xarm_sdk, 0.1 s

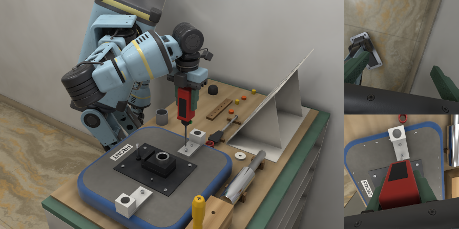R 289 -498 1097, 0 0 -100, 86 -50 1, 42. L -24 279 341, -4 9 -100, 50 87 6, 110. Base. Camera 313 -1421 1648, -6 84 -54, 100 7 0
right.set_servo_cartesian([289.0, -498.0, 1096.7, 179.7, 0.1, 59.8])
right.set_gripper_position(323)
left.set_servo_cartesian([-24.0, 279.3, 340.5, 176.7, -4.7, 150.3])
left.set_gripper_position(850)
base.move(0.0, 0.0, 0.0)

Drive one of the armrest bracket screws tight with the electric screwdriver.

right.set_servo_cartesian([289.7, -498.2, 1096.2, 179.7, 0.1, 59.8])
right.set_gripper_position(246)
left.set_servo_cartesian([-24.1, 279.4, 340.5, 176.7, -4.7, 150.3])
